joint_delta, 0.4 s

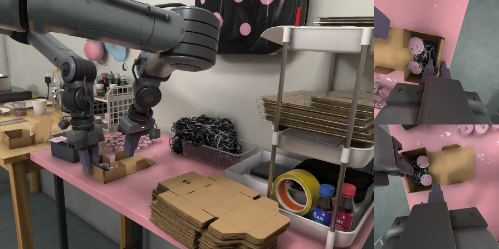R joints 78 32 -97 95 -57 0 61, 479 -53 77, 0 38 -92, 100 0 0, 0. L joints 85 16 -114 104 -58 -14 84, 393 16 31, 6 -14 -99, -100 1 -6, 19. Torso joints 464. Base. Camera -92 -762 415, 74 62 -27, 65 -76 3

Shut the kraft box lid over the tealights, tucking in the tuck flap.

R528338480220455577421500 L503474503475468526517500 B500500500
